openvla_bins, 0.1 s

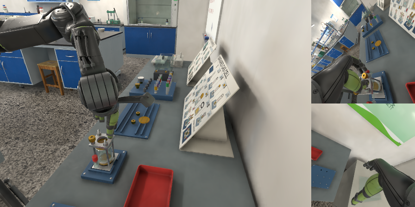R -298 16 55, -1 88 48, 90 22 -38, 96, tips 15 -12 123, 21 106 124, 4 106 125, -13 107 122, -28 104 102. L -136 80 545, -14 83 54, 12 56 -82, 26, tips 14 -26 124, 24 -66 126, 6 -67 125, -10 -40 58, -22 -41 53. Base. Camera 467, 1 -88 -48

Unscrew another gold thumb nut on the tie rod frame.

128 128 128 128 128 128 255 128 128 128 128 128 128 128 128 128 128 128 128 128 128 128 128 128 128 128 128 128 67 128 128 128 128 128 128 128 128 128 128 128 128 128 128 128 128 128 128
